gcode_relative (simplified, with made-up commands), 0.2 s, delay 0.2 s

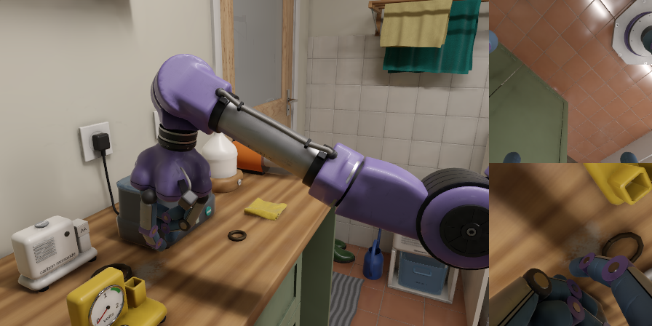R 765 -167 69, 23 1 -97, 97 5 23, 0, tips 0 22 144, 12 0 179, 0 -23 105, -17 0 179. L 444 406 245, 0 0 -100, 0 -100 0, 195, tips 0 110 179, 110 0 179, 0 -110 179, -110 0 179. Camera 389 250 379, 44 -85 -30, -89 -45 -2

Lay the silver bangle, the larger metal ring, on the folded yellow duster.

T1 G91 G1 X25.3 Y16.9 Z-9.2 A0.2 B0.0 C0.1 S0.0
T1 M100 (thumb) 0.0 0.1 -1.3
